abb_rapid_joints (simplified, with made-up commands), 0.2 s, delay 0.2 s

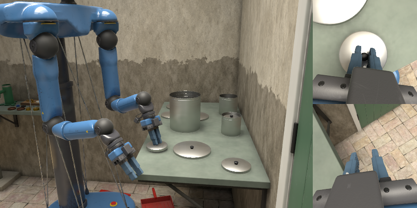R joints 5 -8 113 0 -63 0, 529 -253 36, 67 -6 -74, -8 -100 0, 30. L joints -24 -2 114 -2 -88 4, 465 49 36, 38 -14 -91, -34 -94 0, 16. Torso joints 636. Base. Camera 1034 -1028 584, -45 85 -28, 89 46 -3
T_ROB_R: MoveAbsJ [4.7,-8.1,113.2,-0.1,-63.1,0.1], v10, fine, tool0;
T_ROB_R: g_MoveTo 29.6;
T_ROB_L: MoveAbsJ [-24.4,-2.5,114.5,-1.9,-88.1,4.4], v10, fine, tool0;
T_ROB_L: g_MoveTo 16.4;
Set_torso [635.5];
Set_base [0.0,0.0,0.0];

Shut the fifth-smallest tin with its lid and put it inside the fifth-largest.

T_ROB_L: MoveAbsJ [-17.3,-1.8,121.1,-0.8,-95.4,2.1], v300, fine, tool0;
T_ROB_L: g_MoveTo 0.3;
Set_base [-0.1,-0.2,0.0];
